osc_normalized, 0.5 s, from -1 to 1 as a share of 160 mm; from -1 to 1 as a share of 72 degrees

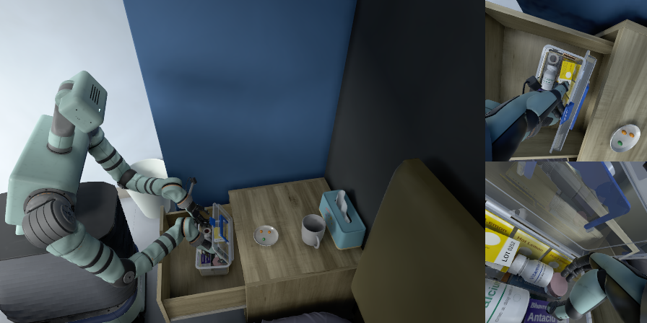R 575 -102 372, 2 -1 -100, 83 -56 2, 44, tips 13 11 104, 20 67 105, 6 68 105. L 595 -41 550, 82 -53 -23, 19 -13 97, 0, tips 55 -80 67, 19 -67 88, 4 -71 93. Base. Camera 573 -869 1546, 14 75 -65, 98 -21 -3

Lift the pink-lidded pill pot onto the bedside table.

[0.104, -0.069, -0.064, -0.017, -0.015, -0.064, -0.02, -0.001, 0.014, 0.000, 0.000, -0.016, -0.001, 0.000, -0.012, 0.000, 0.003, 0.035, 0.005, -0.001, 0.002, -0.019, 1.00, 0.000, 0.000, 0.000, 0.000, 0.000, 0.000, 0.000, 0.000, 0.000, 0.000, 0.000, 0.000]
